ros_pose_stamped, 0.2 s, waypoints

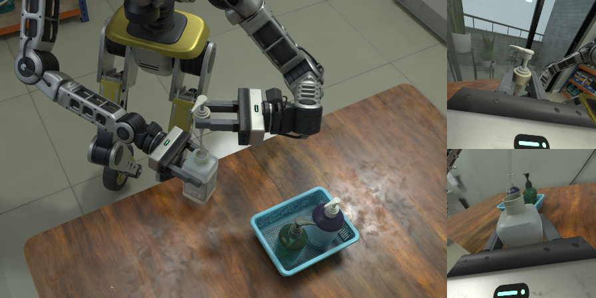R 376 279 101, 23 97 -10, 97 -23 0, 65. L 393 268 313, 28 -96 -2, -96 -28 0, 32. Camera 1004 425 1042, -60 -10 -80, -27 96 8
right_pose: {position: {x: 0.3763, y: 0.2789, z: 0.1014}, orientation: {x: -0.583, y: -0.459, z: -0.526, w: 0.415}}
right_gripper: {position: 0.0646}
left_pose: {position: {x: 0.3932, y: 0.2675, z: 0.3130}, orientation: {x: 0.574, y: -0.428, z: 0.558, w: 0.420}}
left_gripper: {position: 0.0321}

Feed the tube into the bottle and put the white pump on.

right_pose: {position: {x: 0.3763, y: 0.2789, z: 0.1014}, orientation: {x: -0.582, y: -0.459, z: -0.527, w: 0.415}}
right_gripper: {position: 0.0544}
left_pose: {position: {x: 0.3896, y: 0.2656, z: 0.2920}, orientation: {x: 0.573, y: -0.428, z: 0.558, w: 0.420}}
left_gripper: {position: 0.0227}
